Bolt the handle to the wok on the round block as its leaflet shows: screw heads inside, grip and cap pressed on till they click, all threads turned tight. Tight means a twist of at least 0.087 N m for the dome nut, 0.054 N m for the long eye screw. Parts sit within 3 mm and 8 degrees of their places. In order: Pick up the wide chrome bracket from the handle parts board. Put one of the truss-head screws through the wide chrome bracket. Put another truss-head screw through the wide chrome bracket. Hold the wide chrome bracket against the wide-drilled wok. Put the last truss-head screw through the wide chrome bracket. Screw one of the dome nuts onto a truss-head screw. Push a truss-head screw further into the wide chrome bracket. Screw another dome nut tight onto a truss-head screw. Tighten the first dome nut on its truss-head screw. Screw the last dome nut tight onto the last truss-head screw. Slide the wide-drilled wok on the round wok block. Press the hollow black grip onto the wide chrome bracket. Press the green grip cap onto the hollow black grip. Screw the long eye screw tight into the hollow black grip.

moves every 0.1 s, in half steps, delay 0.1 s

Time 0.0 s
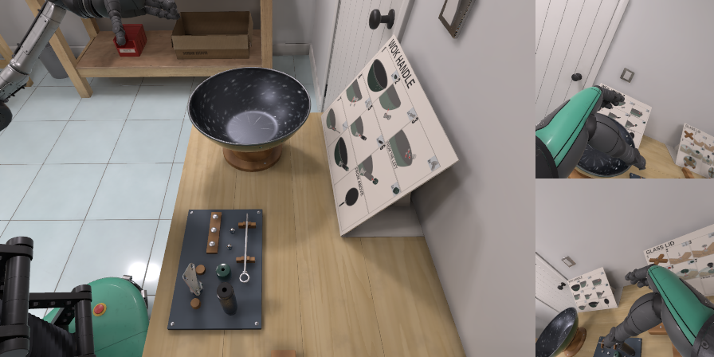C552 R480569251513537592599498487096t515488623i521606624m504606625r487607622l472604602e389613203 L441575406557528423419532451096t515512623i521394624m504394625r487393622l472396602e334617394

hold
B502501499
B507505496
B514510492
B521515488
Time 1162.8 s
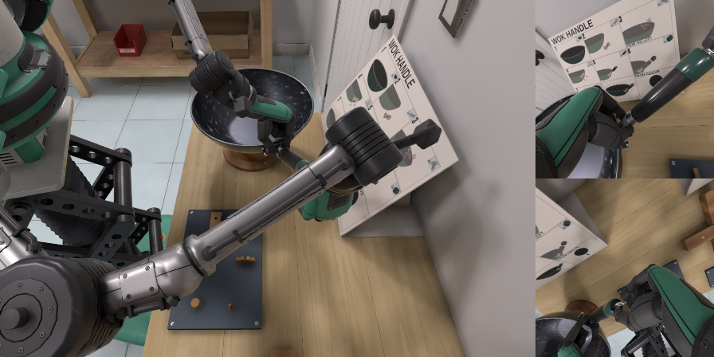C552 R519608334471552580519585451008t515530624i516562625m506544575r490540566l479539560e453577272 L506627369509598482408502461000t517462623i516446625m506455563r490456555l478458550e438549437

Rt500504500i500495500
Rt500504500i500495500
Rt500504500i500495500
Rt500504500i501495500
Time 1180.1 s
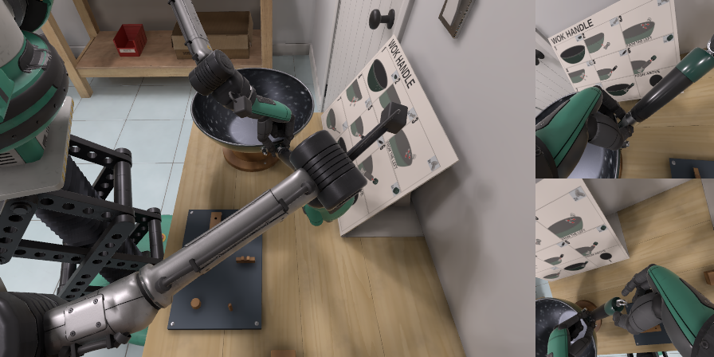C552 R519607335471552580557577471018t515523624i515570626m506543574r490541566l478539560e444576263 L506627369509598482408501461000t516462622i516446625m506455563r490456555l478458550e438549437

R499500498
hold
hold
R499500498
hold
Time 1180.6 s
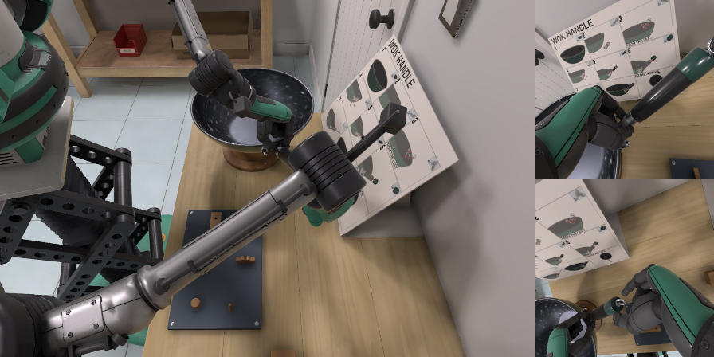C552 R519607334471552581557577471018t515523624i515570626m506543574r490541566l478539560e444575262 L506627369509598482408501461000t516462622i516446625m506455563r490456555l478458550e438549437

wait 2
Rt500505500i500494500
hold
Ri500494500
Rt500504500i500494500
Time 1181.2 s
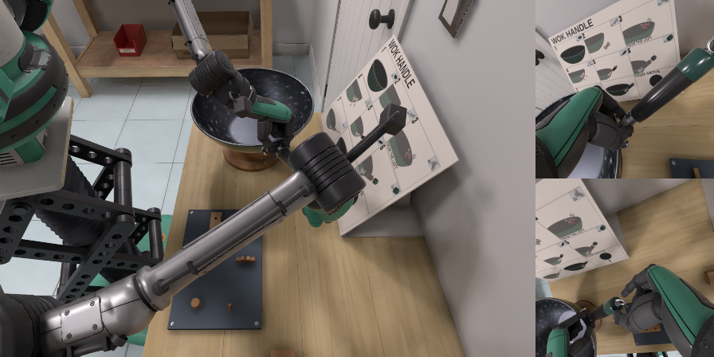C552 R519607334471552581557577471013t515527624i515566626m506543574r490541566l478539560e443575262 L506627369509598482408501461000t516462622i516446625m506455563r490456555l478458550e438549437

Ri500494500
Rt500504500i501494500
Rt500504500i501494500
Rt500504500i501494500
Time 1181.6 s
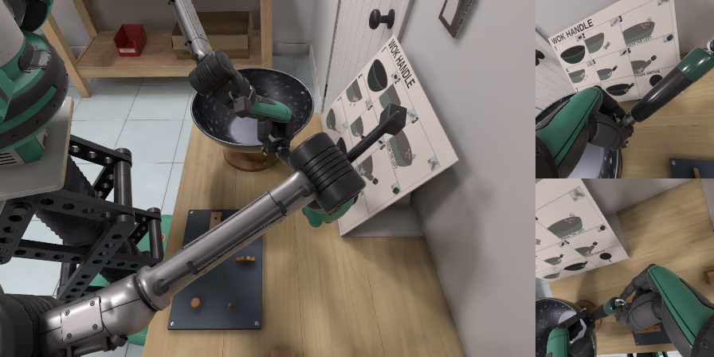C552 R519607334471552581557577471005t515531624i516558626m506543574r490541566l478539560e443575262 L506627369509598482408501461000t516462622i516446625m506455563r490456555l478458550e438549437

Rt500504500i501494499
Rt500504500i501495499
Rt500504500
Rt500504500i499500500
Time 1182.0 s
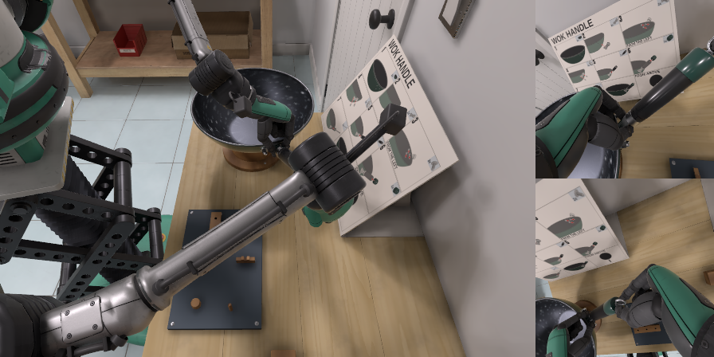C552 R519607334471552581557577471000t515536624i517553626m506543574r490541566l478539560e443575262 L506627369509598482408501461000t516462622i516446625m506455563r490456555l478458550e438549437

Rt500504500
Rt500504500
Rt500504500
Rt500504498i501494498l501500499
Rt501511496i502487495m500500497r500500498l501501498
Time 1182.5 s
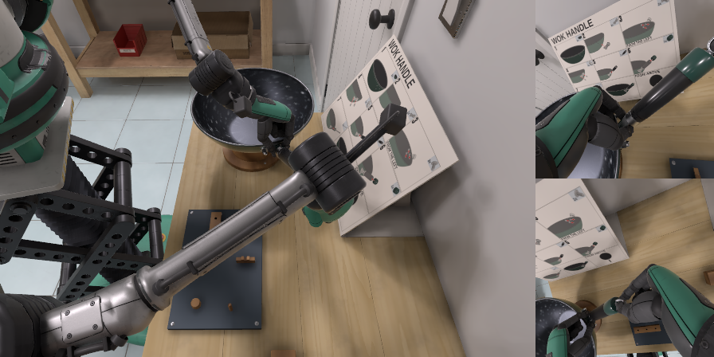C552 R519607334471552581557577471000t515541624i516554626m506543574r490541566l478539560e443575262 L506627369509598482408501461000t516462622i516446625m506455563r490456555l478458550e438549437

R498500501496506511500t502517492i504479491r500500497l501500497e509494505
R498500501491516527500t501509496i502488495m500500497l501501497
R500498500490518529500t501510495i502489495m500500497r500500497
R501498502493512519500t502510496m500500497r500500497l501500498
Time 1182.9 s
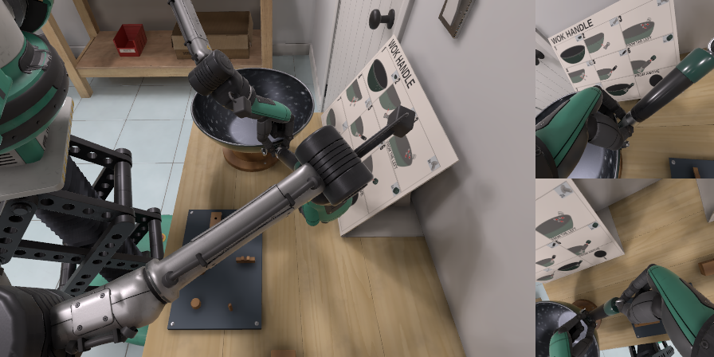C552 R519607334471552581545582464000t515543623i517549624m506544571r490540563l479539556e445575264 L506627369509598482408501461000t516462622i516446625m506455563r490456555l478458550e438549437

Rt502507498i501492497m500500497l500500498
R500498500t502505498i501495498m500500497r500500497l500500498
Rm500500497l500500498
R500498500497504508500t502505498m500500497r500501497l500501498
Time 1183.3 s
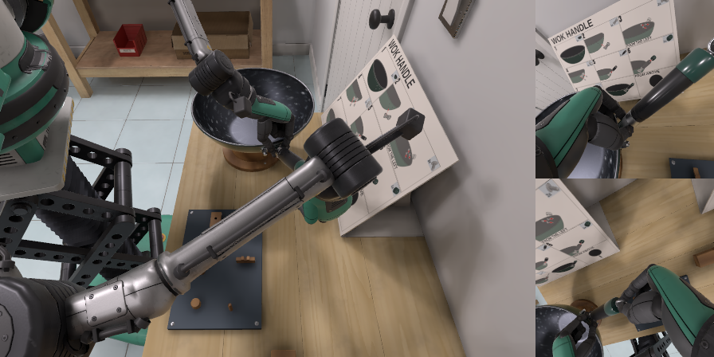C552 R519607334471552581540583461000t515543623i517550624m506544567r490540560l479540554e448575266 L506627369509598482408501461000t516462622i516446625m506455563r490456555l478458550e438549437

R500498500492512521500m500500497l500501498
R500500500492516524500
Rm500501498r500501498l500501499
hold
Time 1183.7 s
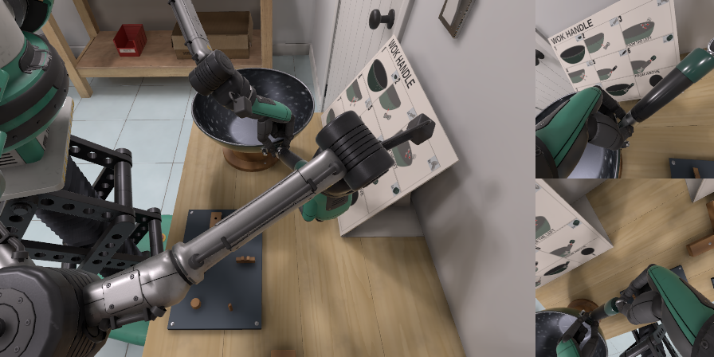C552 R519607334471552581526585455000t515543623i517549624m506544564r490541557l478541552e450576268 L506627369509598482408501461000t516462622i516446625m506455563r490456555l478458550e438549437

hold
R500498500495508513500
R500498500492514524500
R501498502493512519500
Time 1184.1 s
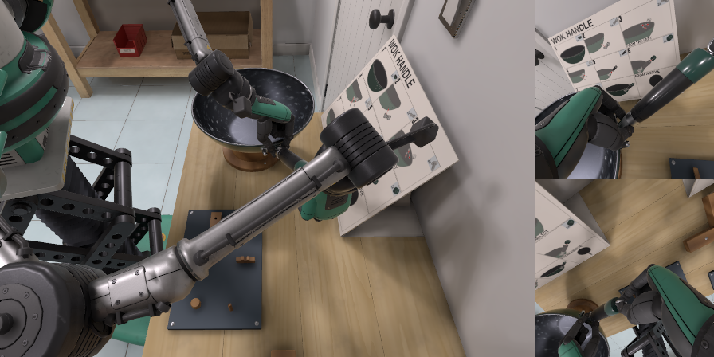C552 R519607334471552581519586452000t515543623i517550624m506545563r490542556l478541551e451576270 L506627369509598482408502461000t516462622i516446625m506455563r490456555l478458550e438549437

hold
hold
hold
hold
hold
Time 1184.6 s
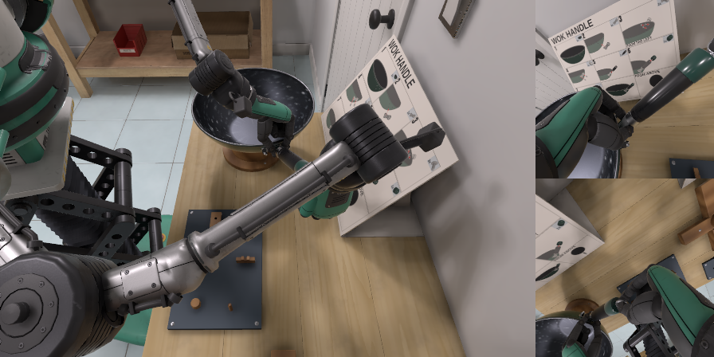C552 R519607334471552581513586450000t515543623i517550624m506545563r490542556l478541551e453576272 L506627369509598482408501461000t516462622i516446625m506455563r490456555l478458550e438549437

R501498502
hold
Rt503506498r500501500
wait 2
R498498501496506511500
R498498501492512521500
R501498502493510517500
Rt503507498i501493498
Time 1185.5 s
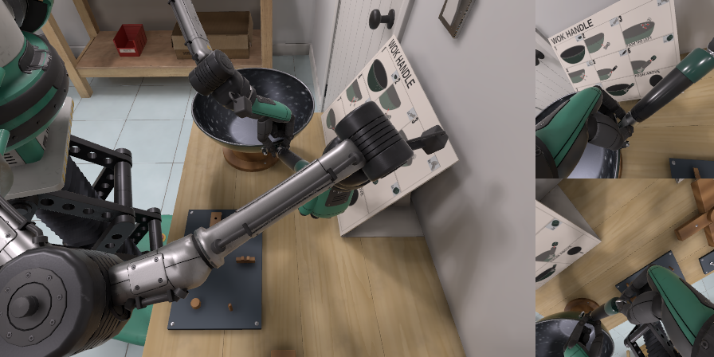C552 R519607334471551581505585447000t515543623i517550624m506545563r490543556l478541551e455576274 L506627369509598482408501461000t516462622i516446625m506455563r490456555l478458550e438549437

R498500501t503505498i501494498
hold
R498500501501500502500
R501498502498506510500
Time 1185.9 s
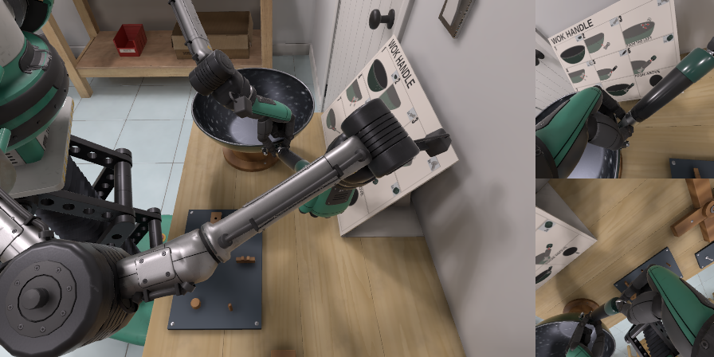C552 R519607334471552580501584446000t516543623i517550625m506545563r490543556l478541551e456576275 L506627369509598482408501461000t516462622i516446625m506455563r490456555l478458550e438549437

R501498502494510516500
R501498502495508513500t503507498i501494498
Rt502509497i501491496
R498500501t503511496i502489495
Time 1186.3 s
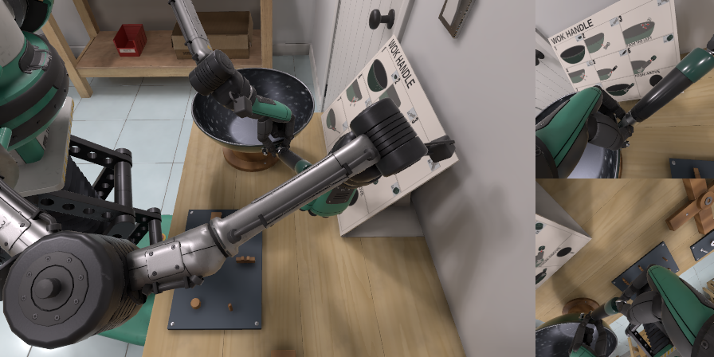C552 R519607334471551581492583444000t516543623i517550625m506545563r490543556l478541551e458576277 L506627369509598482408501461000t516462622i516446625m506455563r490456555l478458550e438549437

Rt502508497i501491496
R498498501500502500500t503505498i501495498l500500499
R500498500496506506500
R500500500495508513500
